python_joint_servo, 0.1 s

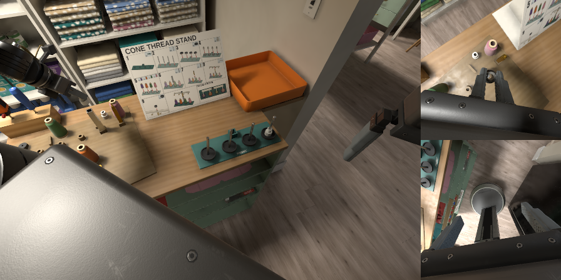R joints 132 24 -91 130 -75 39 -159, 362 -136 1269, 0 0 -100, 0 -100 0, 110. L joints 109 108 -101 103 -70 -3 -92, 348 684 1069, 46 3 -89, 6 -100 0, 17. Torso joints 841. Base. Head 29 54. Camera 114 37 1527, 51 29 -81, 49 -87 0
right.servo_j([2.297, 0.418, -1.595, 2.266, -1.315, 0.677, -2.782])
right.gripper.move(0.110)
left.servo_j([1.900, 1.884, -1.764, 1.796, -1.228, -0.056, -1.610])
left.gripper.move(0.017)
torso.move(0.841)
base.move(0.000, 0.000, 0.000)
head.move(0.511, 0.946)

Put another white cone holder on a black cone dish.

right.servo_j([2.301, 0.418, -1.595, 2.260, -1.318, 0.683, -2.789])
left.servo_j([1.911, 1.751, -1.807, 1.902, -1.223, -0.145, -1.324])
left.gripper.move(0.000)
torso.move(0.839)
